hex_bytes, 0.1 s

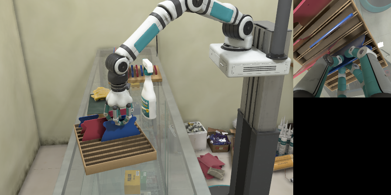R -121 585 1097, -2 100 6, 33 6 -94, 0, tips 0 -7 146, 22 -8 146, 6 7 143, -5 7 143, -24 -8 146. Base. Camera 696, -1 40 92, 100 2 0

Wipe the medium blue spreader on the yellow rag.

8057FC7EC800800800FFF800800800800800800800800800800800800800800800800800800
